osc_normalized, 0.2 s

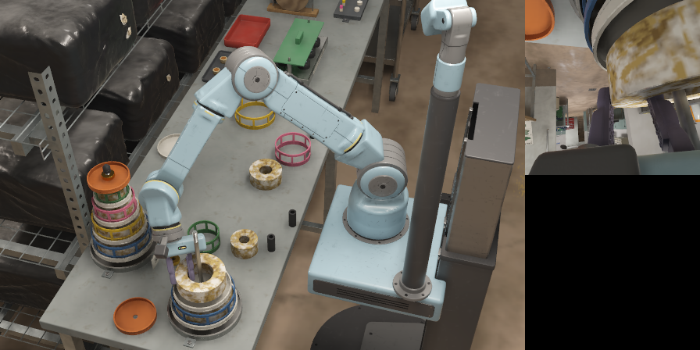R 443 372 131, -29 50 -82, -87 -50 0, 29. Base. Camera -85 1289 1382, 24 -70 -68, -95 -30 -3

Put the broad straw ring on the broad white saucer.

[0.003, 0.003, -0.066, 0.000, 0.000, 0.000, 0.45, 0.000, 0.000, 0.000]
